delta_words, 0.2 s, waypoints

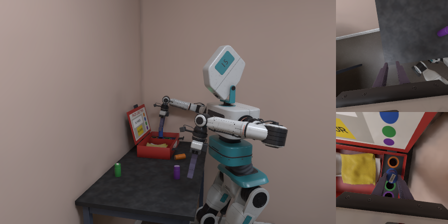R -58 538 2022, -17 99 4, 22 0 98, 37. L 107 497 1059, -20 98 -4, 22 9 97, 29. Base. Camera 669, 0 19 98, 100 0 0

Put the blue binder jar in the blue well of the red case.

R down 3 tipaway 0 close 10 L right 0 B500500500
